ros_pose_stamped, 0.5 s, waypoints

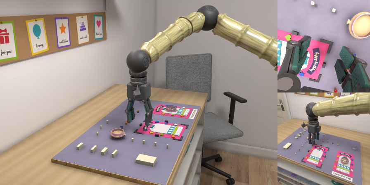R 723 92 77, -1 -1 -100, 100 -2 -1, 62. Camera 395 978 498, 33 -89 -31, -94 -35 -1
pose: {position: {x: 0.7225, y: 0.0921, z: 0.0766}, orientation: {x: -0.715, y: -0.699, z: 0.007, w: 0.002}}
gripper: {position: 0.0621}

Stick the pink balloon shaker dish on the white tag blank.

pose: {position: {x: 0.7808, y: 0.1545, z: 0.0756}, orientation: {x: -0.715, y: -0.699, z: 0.002, w: 0.001}}
